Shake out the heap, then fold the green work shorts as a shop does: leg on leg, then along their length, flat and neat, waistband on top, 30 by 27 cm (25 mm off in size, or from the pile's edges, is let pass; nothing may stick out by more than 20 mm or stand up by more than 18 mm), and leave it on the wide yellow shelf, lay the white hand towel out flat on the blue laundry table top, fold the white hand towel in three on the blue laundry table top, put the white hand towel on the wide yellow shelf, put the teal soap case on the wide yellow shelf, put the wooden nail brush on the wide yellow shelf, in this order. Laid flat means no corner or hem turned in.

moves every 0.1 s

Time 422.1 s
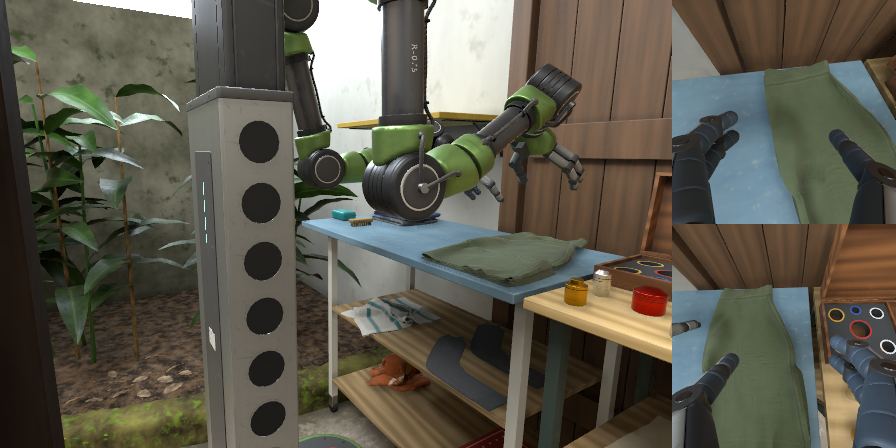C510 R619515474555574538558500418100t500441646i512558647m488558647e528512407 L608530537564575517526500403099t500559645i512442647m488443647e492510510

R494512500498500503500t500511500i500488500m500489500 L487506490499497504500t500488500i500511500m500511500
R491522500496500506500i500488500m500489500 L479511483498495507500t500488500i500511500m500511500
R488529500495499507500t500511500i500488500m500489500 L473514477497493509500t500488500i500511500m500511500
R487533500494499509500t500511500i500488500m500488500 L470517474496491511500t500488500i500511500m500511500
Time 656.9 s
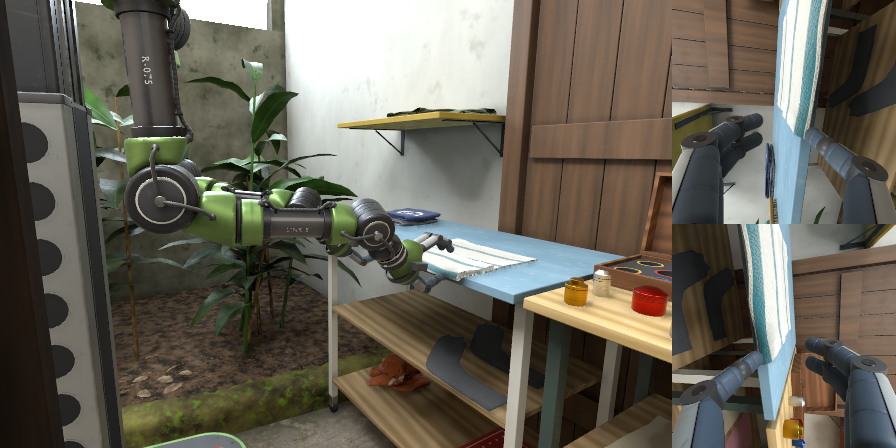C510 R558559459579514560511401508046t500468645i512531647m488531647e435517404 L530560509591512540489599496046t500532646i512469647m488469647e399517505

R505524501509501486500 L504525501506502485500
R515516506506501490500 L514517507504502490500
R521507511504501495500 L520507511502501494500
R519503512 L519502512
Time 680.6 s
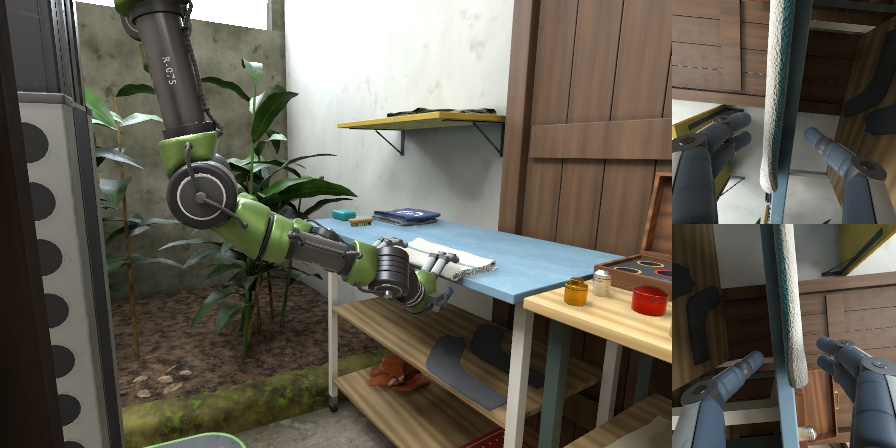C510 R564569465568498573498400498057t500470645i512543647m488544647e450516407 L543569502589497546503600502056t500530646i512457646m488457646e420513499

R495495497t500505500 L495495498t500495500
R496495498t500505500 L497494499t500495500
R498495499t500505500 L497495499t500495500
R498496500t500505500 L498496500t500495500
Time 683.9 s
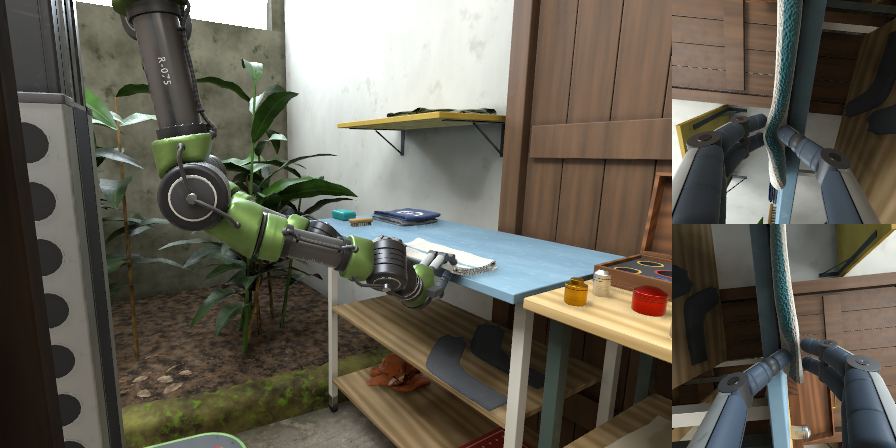C510 R563566465568497573498400498010t500499645i512526647m488526647e447516406 L542566502589497546503600502010t500502646i512474647m488474647e417514499

Ri500495500m500494500 Li500505500m500505500
Ri500495500m500494500 Li500505500m500505500
Ri500495500m500494500 Li500505500m500505500
Ri500494500m500494500 Li500506500m500506500
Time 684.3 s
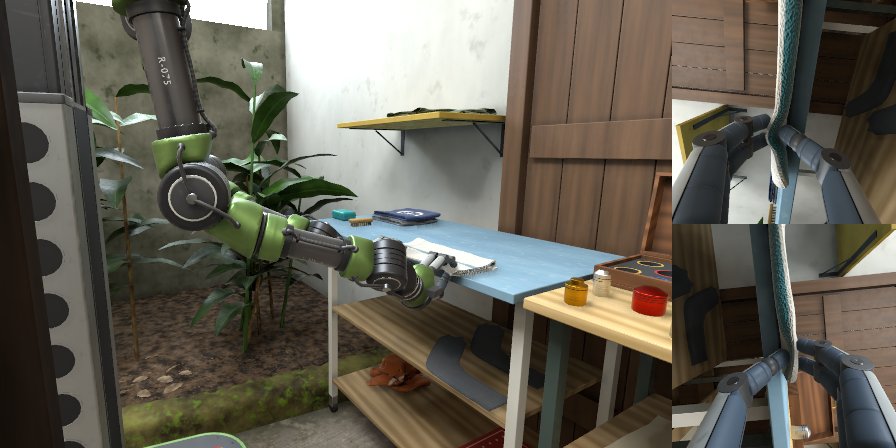C510 R563566465568497573498400498006t500498646i512521647m488521647e447516406 L542566502589497546503600502008t500503646i512478647m488478647e417514499

Ri500494499m500493499 Lm500506499
Ri500494499m500493499 Li500506499m500507499
Ri500493499m500492499 Li500507499m500507499
hold
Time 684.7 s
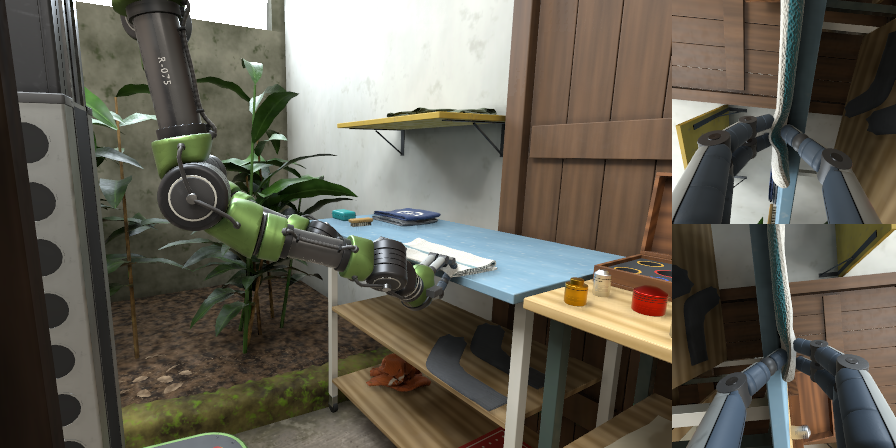C510 R563566465568497573498400498005t500496647i512517647m488518648e447516406 L542566502589497546503600502006t500505647i512482647m488482647e417514499

Ri500493499m500492499 Li500506499m500506499
Ri500493499m500496498 Li500506499m500507499
Ri500493499 Li500507499
Ri500492499 Lm500504499
Ri500491499 Li500507499m500502499
Rt500505498i500495498 Lt500488494i500507497m500508497
Rt500515492i500487494m500487495 Lt500479489i500514494m500515494
Rt500524486i500481490m500480492 Lt500471482i500520490m500522490
Rt500528482i500476489m500476490 Li500521491m500522491
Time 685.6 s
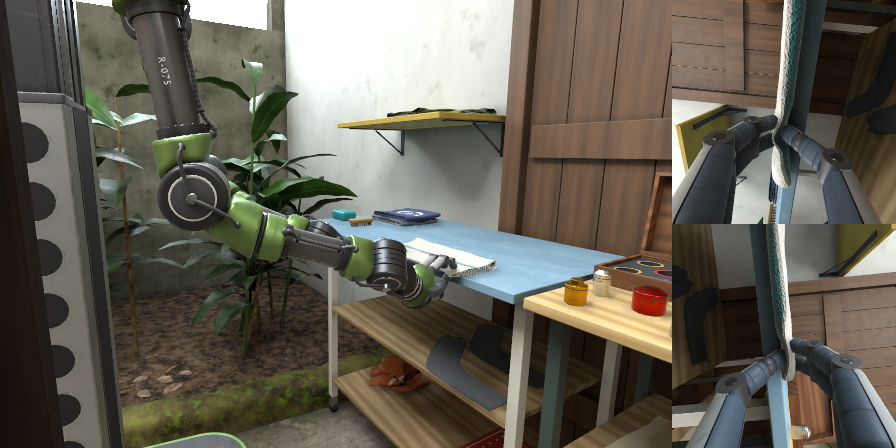C510 R563566465568497573498400498002t500496646i512514648m488516647e447516406 L542566502589497546503600502002t500505647i512486646m488485646e417514499

Ri500477489m500477490 Lt500472482
R499499500500499500500 L499499500
R499494501499499502500 L500494500498500502500
R500487501497499505500 L500487500496500505500
R500475501496500508500 L500475501495500508500
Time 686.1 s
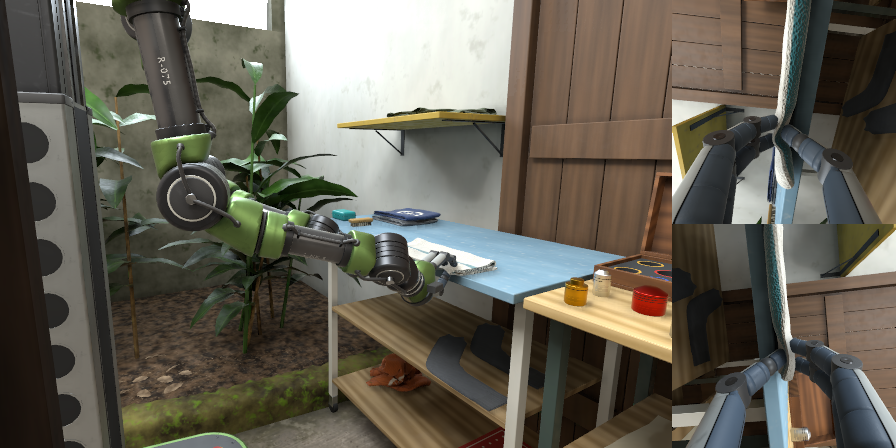C510 R564564465568501574502400500002t500496646i512514647m488516647e447516406 L542564502589501546499600499002t500505647i512486646m488485646e416514500

R501465501494500510500 L501465502494501511500
R502459501494500511500 L502459502493501511500
R503457502493500511500 L503457502493501511500
R505457503494500510500 L504457503494500510500
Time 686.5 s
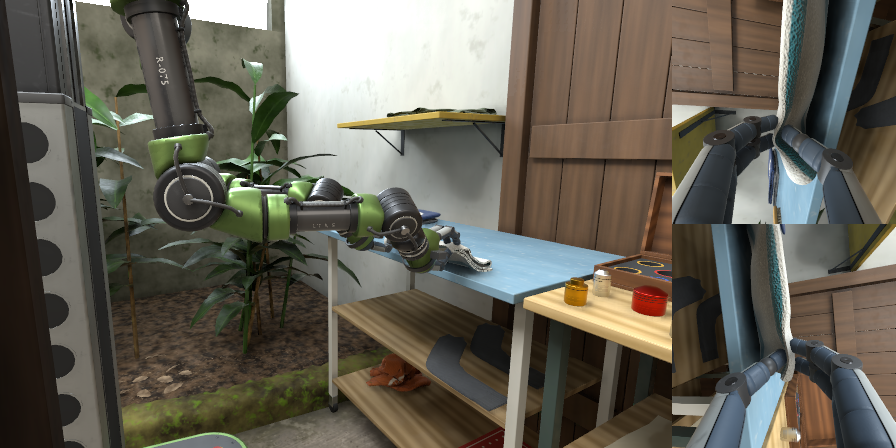C510 R564550465567516573515401507002t500496646i512514647m488516647e446516406 L543550502588517544486599491002t500505647i512486646m488486646e413515501

R505457503494500509500 L505457503495500509500
R506456503495500508500 L506456504495500509500
R505456503495500508500 L505456504495500508500
R505457504496500507500 L505457504496500507500
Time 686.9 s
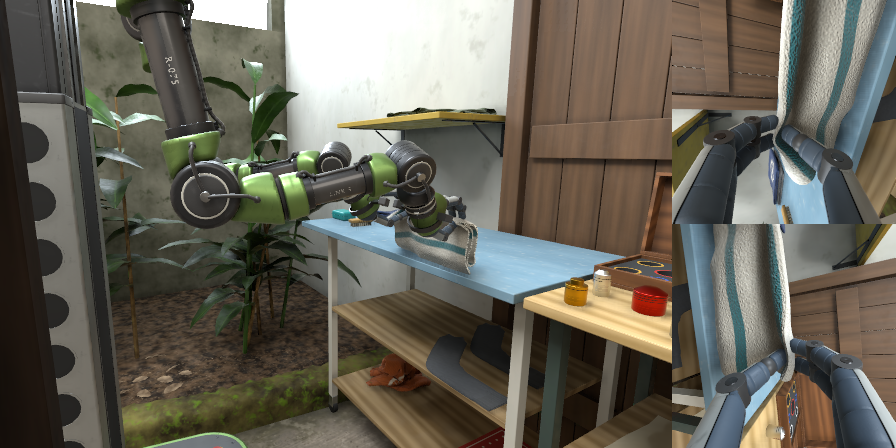C510 R567535466564527571525404514001t500496646i512513647m488516647e451515408 L545536503586529542475596485002t500505647i512486646m488486646e417514501

R504457504496500506500 L505457504497499506500
R504457504497500505500 L505457504497499505500
R504457503498500504500 L504457503498500504500
R505457503498499504500 L504458503498500504500
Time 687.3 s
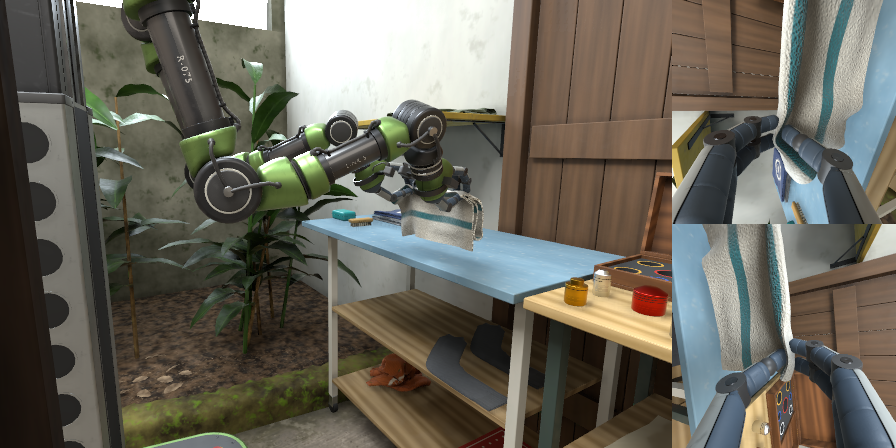C510 R569521467563534570531407517001t500496646i512513647m488516647e459514410 L547521505584536541469593482001t500505647i512487646m488486646e424512500

R504458503498499504500 L504458504498500504500
R504463503498500504500 L504463504498500504500
R502472503498500503500 L502471503498500503500
R501482502 L501483502
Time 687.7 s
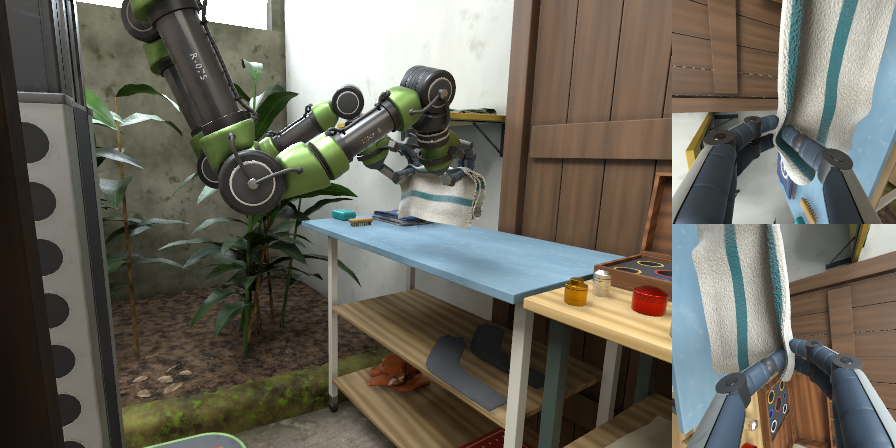C510 R570509468561538569535409519001t500496646i512513647m488516647e467511412 L549509506582540540465591480001t500505647i512487646m488486646e432509500

hold
hold
hold
hold
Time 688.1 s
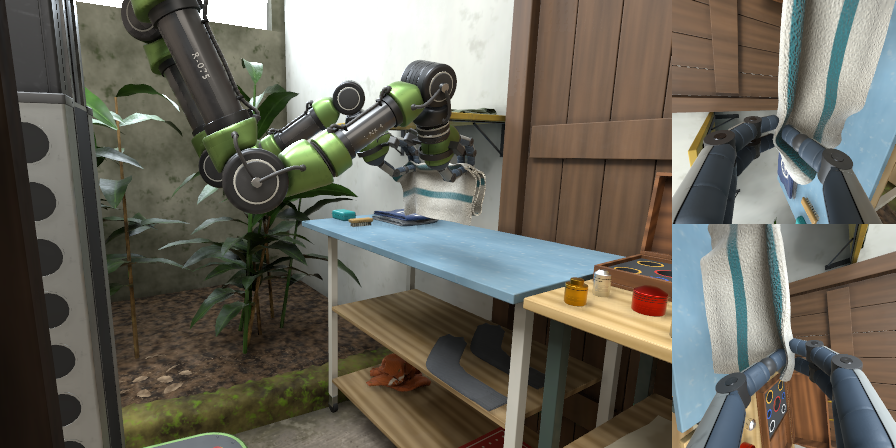C510 R570508468561539569536409520001t500496646i512513647m488516647e469510413 L549508506582541540465591479001t500505647i512487646m488486646e433508500

hold
hold
hold
hold
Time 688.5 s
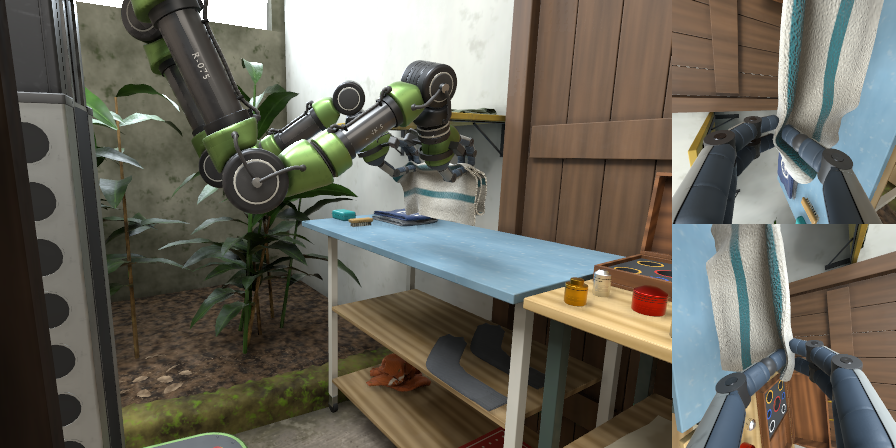C510 R570508468561539570536409519001t500496646i512513647m488516647e469510413 L549508506582541540465591479001t500505647i512487646m488486646e433508500

L498499500
hold
hold
L499499500
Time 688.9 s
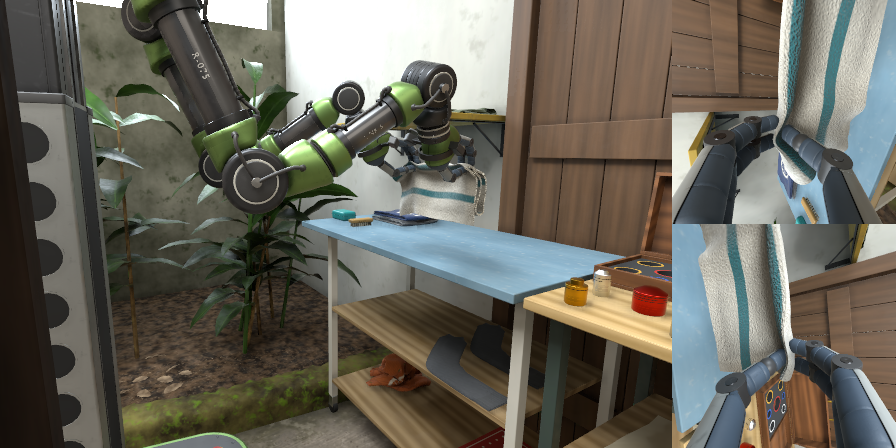C510 R570508468561538570536409519001t500496646i512513647m488516647e469510413 L549508506582541540465591479001t500505647i512487646m488486646e433508500

hold
hold
hold
hold
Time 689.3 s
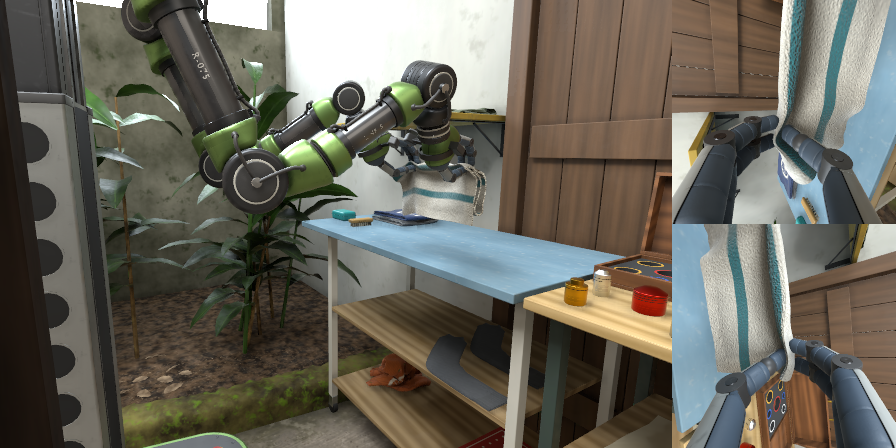C510 R570508468561539570536409519001t500496646i512513647m488516647e469510413 L549508506582541540465591479001t500505647i512487646m488486646e433508500

hold
hold
hold
hold
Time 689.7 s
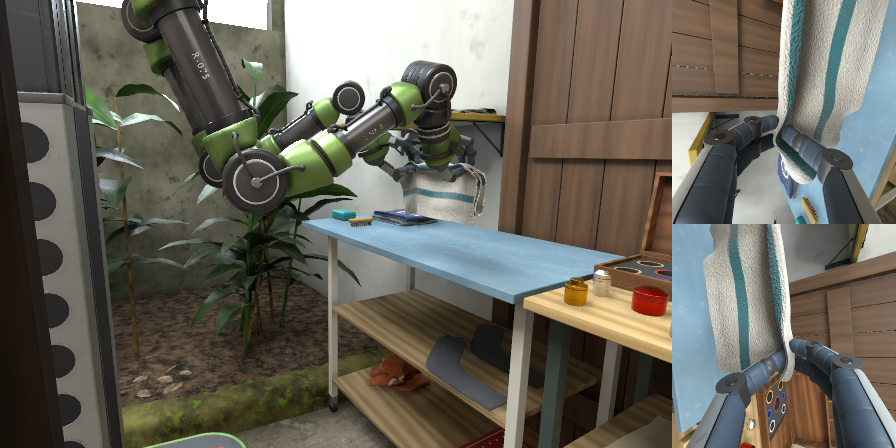C510 R570508468561538570536409519001t500496646i512513647m488516647e469510413 L549508506582541540465591479001t500505647i512487646m488486646e433508500

hold
hold
hold
hold
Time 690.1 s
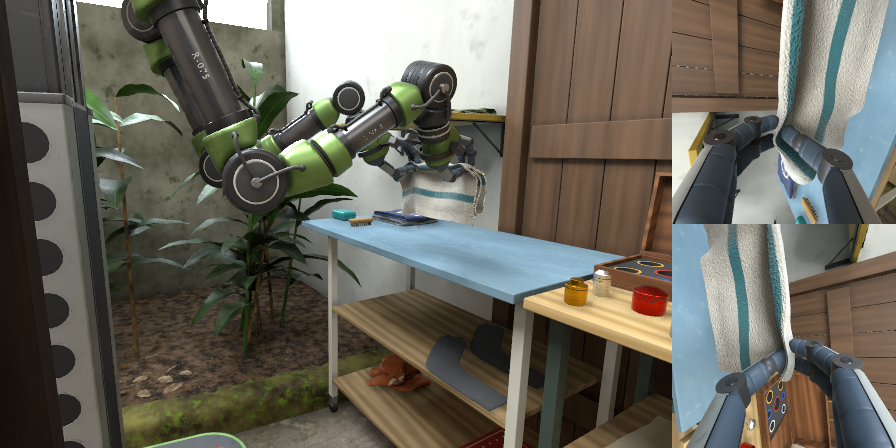C510 R570508468561538570536409519001t500496646i512513647m488516647e469510413 L549508506582541540465591479001t500505647i512487646m488486646e433508500

R499497500 L498497500
R499493500e501493500 L498493500e501493500
R499487500e501487500 L499487500e501487500
R498480500e501480500 L499480500e501479500
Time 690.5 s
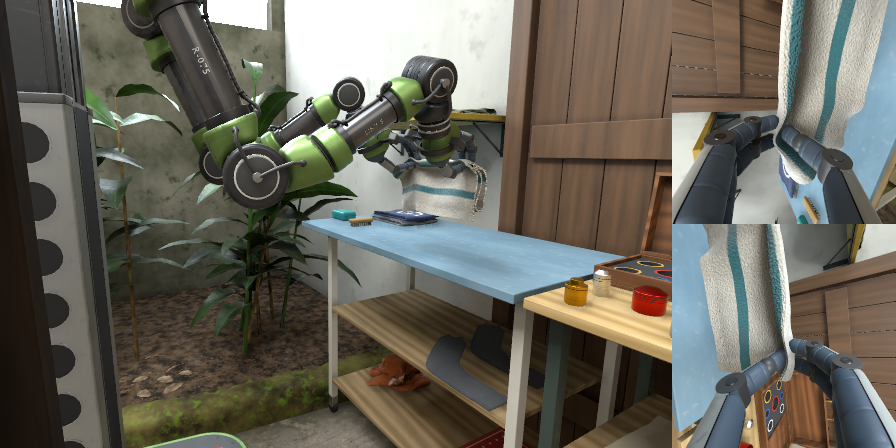C510 R570506468561538570536409519001t500496646i512513647m488516647e469509413 L549506506582541540465591479001t500505647i512487646m488486646e433506500

R498475500e501476500 L499475500e502476500
R498469500e503473501 L498469501e503473500
R499467501e504472501 L498468501e503472500
R499470501e503473501 L499470501e502473500
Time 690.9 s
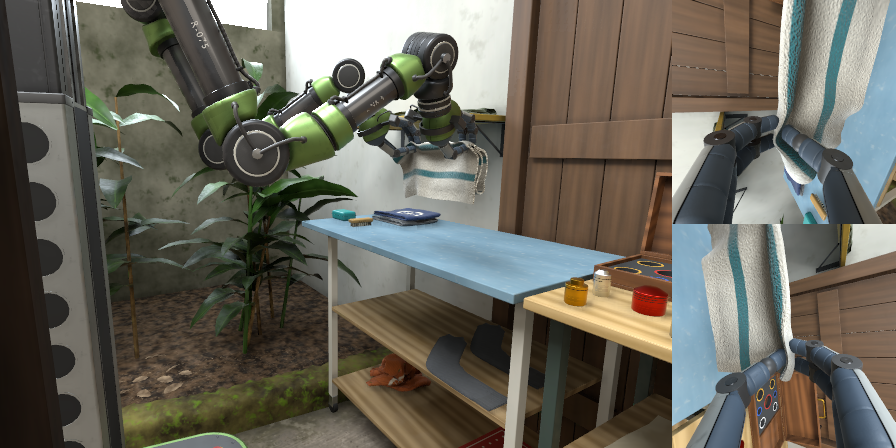C510 R570495468561538569536409519001t500496646i512513647m488516647e469500413 L549495506582541540465591479001t500505647i512487646m488486646e434498500

R499473501e502474501 L499473500e502474500
R498474500e501475500 L499474500e502474500
R498474500e501475500 L498475500e501474500
R498474500e501474500 L498474500e501474500
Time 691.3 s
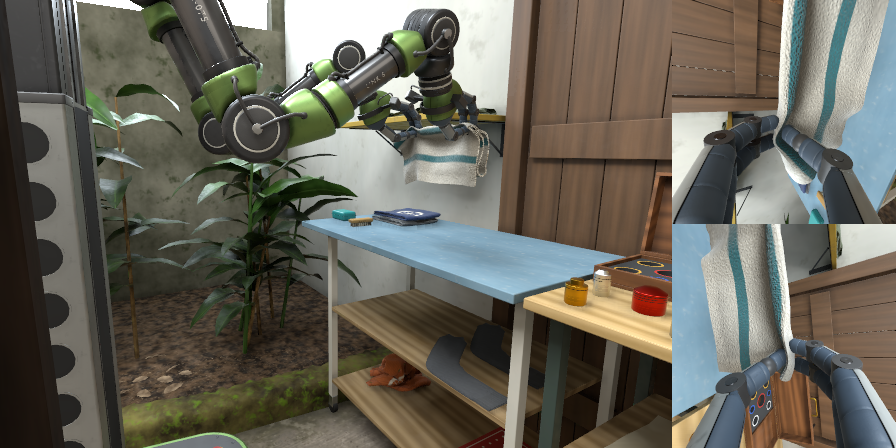C510 R570486468561539569536409519001t500496646i512513647m488516647e469491413 L549486506582541540465591479001t500505647i512487646m488486646e434489500

R499474500e501474500 L498474500e501474500
R499474500e501474500 L499474500e501474500
R499474500e501474500 L499474501e501474500
R499474500e501474500 L499474501e501474500
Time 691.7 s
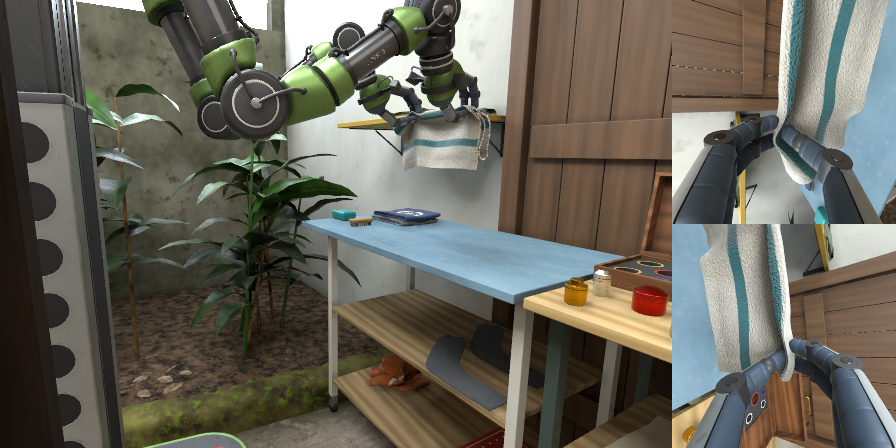C510 R570477468561538570536409519001t500496646i512513647m488516647e469482413 L549477506582541540465591479001t500505647i512487646m488486646e434480500

R498474500e501474500 L498474501e501474500
R498474500e501474500 L498474500e501474500
R498474500e501474500 L498474500e501474500
R499474501e501474500 L499474500e501474500
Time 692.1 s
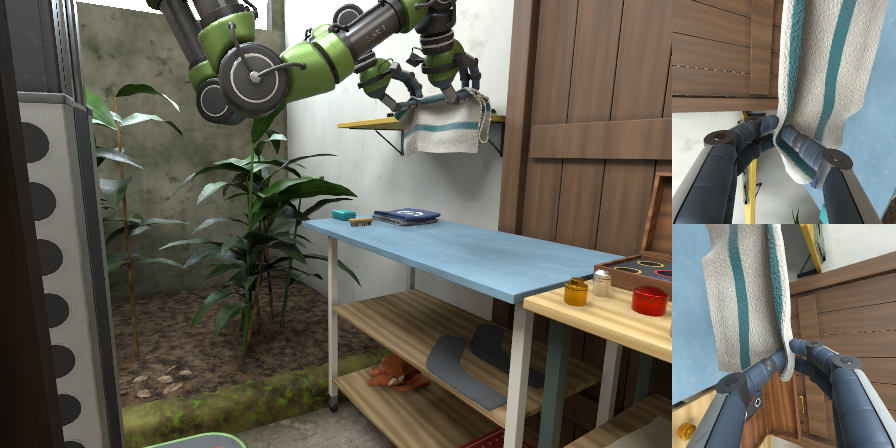C510 R570469468561539570536409519001t500496646i512513647m488516647e469473413 L549469506582541540465591479001t500505647i512487646m488486646e434471500

R499473501e502474501 L499474500e501474500
R499474501e502474501 L499475500e501474500
R498476500e500475500 L498476500e500475500
R498480500e498476499 L498480501e499476501
